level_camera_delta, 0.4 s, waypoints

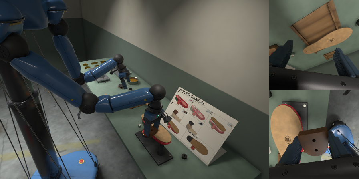R 109 601 617, -4 100 -4, -73 -5 -68, 59. L -38 632 1164, 29 95 9, 18 -15 97, 94. Base. Camera 1641, 2 51 86, 100 -4 0

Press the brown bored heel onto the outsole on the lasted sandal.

R503502500500500501490 L503502500500500501500 B502500500
